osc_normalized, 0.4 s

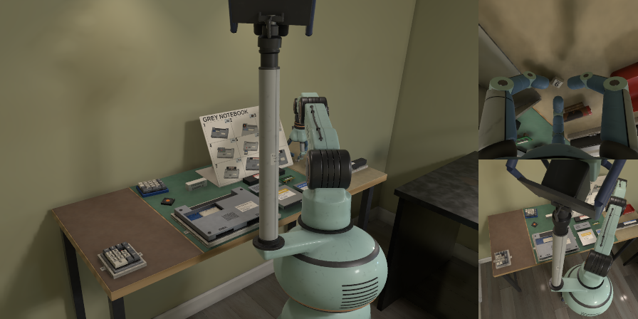R 634 -262 872, 0 0 -100, -64 -77 0, 32, tips 0 -24 133, 21 12 133, -21 12 132. Base. Camera -958 622 1617, 86 -32 -39, -33 -94 3

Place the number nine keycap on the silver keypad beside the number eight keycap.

[-0.002, 0.007, -0.098, 0.000, 0.001, -0.006, 0.55, 0.000, 0.000, 0.000, 0.000, 0.000, 0.000, 0.000, 0.000, 0.000, 0.000, 0.000, 0.000]
